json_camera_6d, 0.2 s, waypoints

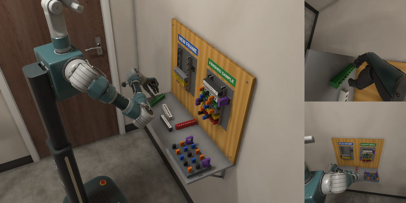R 17 -50 1705, 58 77 28, 28 -51 82, 41, tips 15 18 124, 24 72 125, 6 76 125, -10 40 66, -21 39 60. Base. Camera 1974, -3 -79 -62
{"arm": {"position": [0.017, -0.050, 1.705], "rotation": [-0.768, 0.393, 0.506, 0.276, -0.509, 0.815], "gripper": 0.041, "thumb": [0.015, 0.018, 0.124], "index": [0.024, 0.072, 0.125], "middle": [0.006, 0.076, 0.125], "ring": [-0.010, 0.040, 0.066], "little": [-0.021, 0.039, 0.060]}, "base": [0.000, 0.000, 0.000]}

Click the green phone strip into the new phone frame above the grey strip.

{"arm": {"position": [0.020, -0.048, 1.703], "rotation": [-0.808, 0.459, 0.370, 0.119, -0.488, 0.865], "gripper": 0.035, "thumb": [0.015, 0.020, 0.124], "index": [0.024, 0.071, 0.125], "middle": [0.006, 0.071, 0.125], "ring": [-0.010, 0.040, 0.066], "little": [-0.021, 0.039, 0.060]}, "base": [0.000, 0.000, 0.000]}
